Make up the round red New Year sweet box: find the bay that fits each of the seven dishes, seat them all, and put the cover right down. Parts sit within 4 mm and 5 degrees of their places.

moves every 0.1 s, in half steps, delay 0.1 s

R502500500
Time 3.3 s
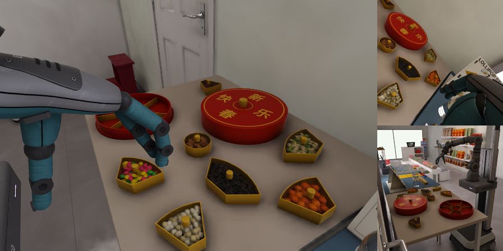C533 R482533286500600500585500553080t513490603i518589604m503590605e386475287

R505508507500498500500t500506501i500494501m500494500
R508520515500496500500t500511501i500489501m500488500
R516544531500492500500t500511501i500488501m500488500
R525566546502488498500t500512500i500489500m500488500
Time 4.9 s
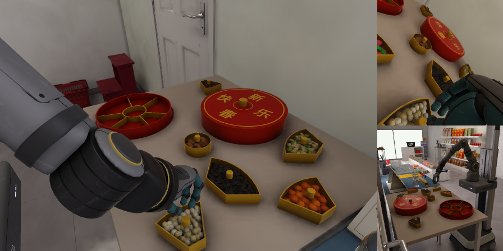C533 R495581313503600505562495578009t513530602i518550604m504553604e425481300

hold
hold
R502506500
R502518500
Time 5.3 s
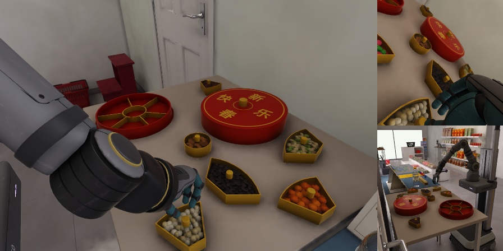C533 R495581313503600505562495578018t513524604i518555605m503555605e425481300

R504530499500498500500
R504536501i500499500
R502534500t500505500i500495500m500496500
R500530500500500498500t500504500
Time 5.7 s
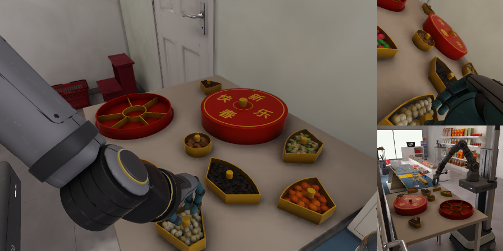C533 R495587313503600505561495579017t513524604i518554605m503554605e429484300

R500520498t500504500i500495500m500495500
R500510500t500504500i500495500m500495500
Rt499500500i500500499m500495500
Rt500502499i500497499m500500499
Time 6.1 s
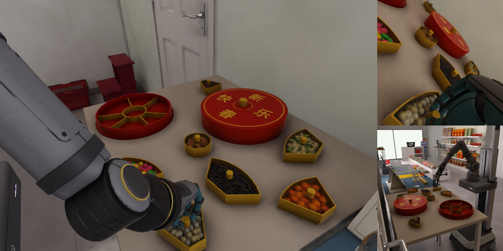C533 R495589313504600505561494579010t513527605i518550605m503549606e431485300

Rt501509497i499494498m500499499
Rt501514495i499491497m500497498
Rt501511497i499494498m500497499
Ri500493498
R502490500
R502476500m501496499
R497452506500496500500t501511496i499492497m501495498
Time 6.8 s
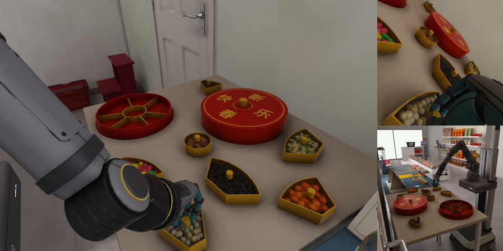C533 R495588313504600505561494579007t513529604i518548605m503550605e430484300

R489428517500488500500t501512496
R473422542500476500500t501513496i499491497
R452432574500464500500t501514495i499490496m500494497
R436456602500454502500t501515495
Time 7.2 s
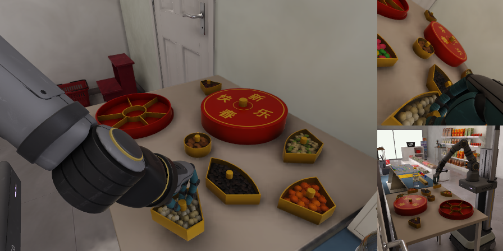C533 R492577317504600505553494584007t513529604i518548605m504550605e420479299

R426476614500448502500
R425492618502442502500i500490496
R423498618502438500500
R425498620502436500500
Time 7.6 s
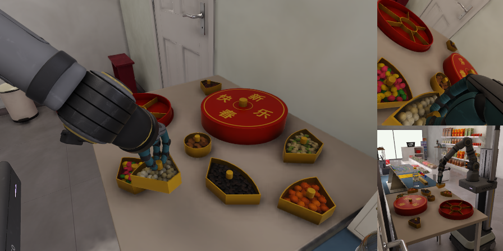C533 R479572338501600506523494597007t513529604i518548605m504549605e416478302

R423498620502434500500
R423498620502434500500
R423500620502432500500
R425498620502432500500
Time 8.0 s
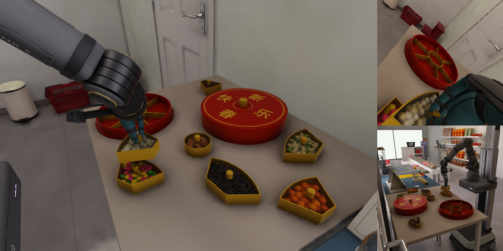C533 R465572360499600506482494598006t513529604i518547605m504549605e417479308

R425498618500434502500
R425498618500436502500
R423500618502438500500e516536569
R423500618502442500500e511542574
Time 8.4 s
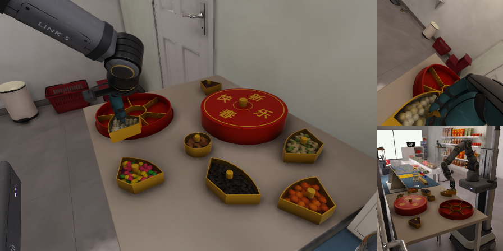C533 R451572382496600505443494582006t513529604i518547605m504549605e421485319

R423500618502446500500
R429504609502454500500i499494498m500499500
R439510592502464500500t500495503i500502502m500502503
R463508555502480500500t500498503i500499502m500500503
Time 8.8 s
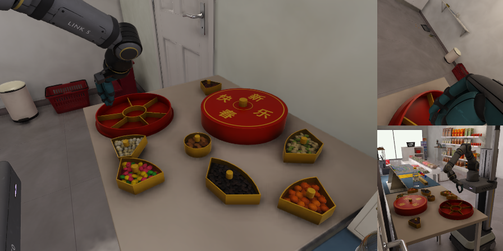C533 R437573402494600503419493559000t512536602i517543604m504544603e423494332

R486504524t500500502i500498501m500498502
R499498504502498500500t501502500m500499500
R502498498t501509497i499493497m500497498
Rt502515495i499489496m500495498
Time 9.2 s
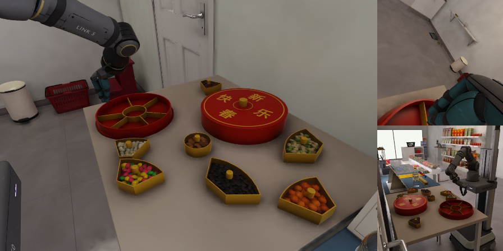C533 R434574408494600504416493554000t512534605i518543606m504544605e423496334

Rt502517493i499488495m500494498
R505498493500506500500t502511495i500492497m500498499
R511498483500514500500t501498499i500503500m500506500
R519498468500530500500t501487500i501512501m500513501
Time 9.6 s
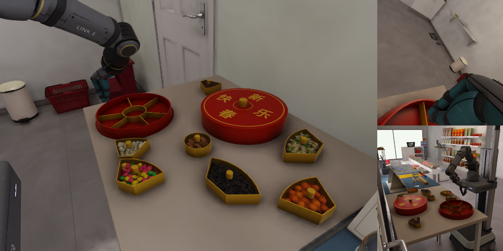C533 R434574407494600504417493555000t511537604i518542605m504543605e423495333

R527500456500544500500t501485500i501514500m500511500
R532500446500558500500t500488501i500511500m500508501
R535500443500568500500m500503500
R535500445498572500500t500499501i499501500
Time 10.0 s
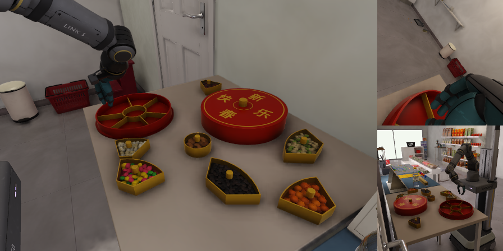C533 R439574400495600506436493576018t512524604i519555606m503554605e420487324

R532502446498574500500
R532504448498574500500
R532504448500576500500
R532504450500574500500
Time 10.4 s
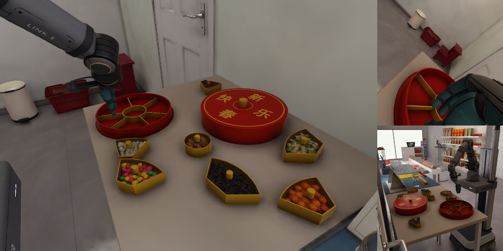C533 R445574390498600506478493597019t512523605i518555606m503555605e414480314

R532506450500574500500
R532508448498574500500
R534510449498574500500
R532514450498566500500
